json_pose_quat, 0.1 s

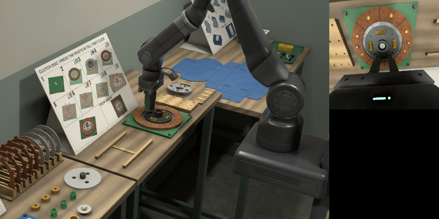R 532 9 50, 0 0 -100, 1 100 0, 23. Base. Camera -200 1625 939, 34 -82 -45, -91 -42 7
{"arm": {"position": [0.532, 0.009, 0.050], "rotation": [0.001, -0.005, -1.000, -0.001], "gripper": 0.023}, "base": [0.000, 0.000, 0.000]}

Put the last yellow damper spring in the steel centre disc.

{"arm": {"position": [0.532, 0.008, 0.047], "rotation": [0.000, -0.006, -1.000, -0.002], "gripper": 0.000}}
